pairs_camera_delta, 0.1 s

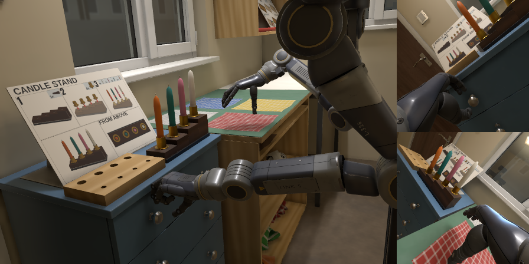R 156 -91 1232, -23 93 28, -97 -23 -6, 96, tips 15 -12 123, 21 106 124, 4 106 125, -13 107 122, -28 104 102. L -79 187 836, -42 76 50, 77 59 -25, 40, tips 15 -19 124, 24 -75 125, 6 -74 125, -10 -40 66, -22 -39 60. Base. Camera 1121, -8 -95 -29

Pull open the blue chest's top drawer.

R: position x=+0 y=+0 z=+0 rotation rx=+0.1 ry=+0.0 rz=+0.0 | L: position x=-2 y=+8 z=+3 rotation rx=+0.4 ry=-0.5 rz=+1.3 thumb thumb_x=+0 thumb_y=+0 thumb_z=+0 middle middle_x=+0 middle_y=+0 middle_z=+0 ring ring_x=+0 ring_y=+0 ring_z=+0 little little_x=+1 little_y=+0 little_z=+0 | base forward=+0 left=+0 turn_left=+0.0
